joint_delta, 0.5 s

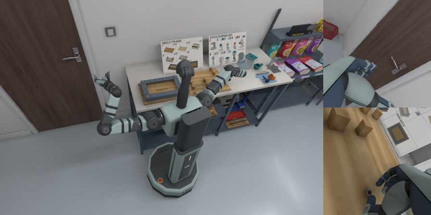R joints 150 55 -69 66 -65 -34 -46, 327 -637 840, 0 1 -100, 96 28 1, 13, tips 14 21 90, 15 57 91, 5 36 62, -8 34 55. L joints 159 83 79 125 85 21 61, 463 395 1182, 93 -38 -5, -34 -88 33, 81, tips 13 10 103, 18 -89 104, 3 -89 105, -11 -90 102. Torso joints 599. Base. Camera -610 530 2081, 55 -32 -77, -46 -89 4

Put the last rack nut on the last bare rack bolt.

R481515515497505511482501t500500500i500500500m500500500r500500500 B500500500
